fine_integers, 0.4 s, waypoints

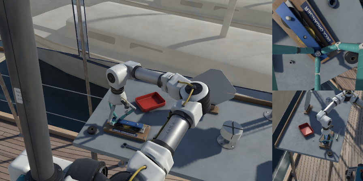R 541 -5 30, 0 0 -100, -37 93 0, 21, tips 0 -17 167, 15 9 168, -14 8 167. Camera -216 -291 855, 77 20 -61, 28 -96 4
54057,-534,3003,-5974,30834,58,2108,0,-1720,16740,1476,881,16771,-1426,815,16747

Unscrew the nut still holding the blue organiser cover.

54048,-566,3009,-4870,31047,101,2094,0,-1472,16737,1278,735,16770,-1239,719,16754
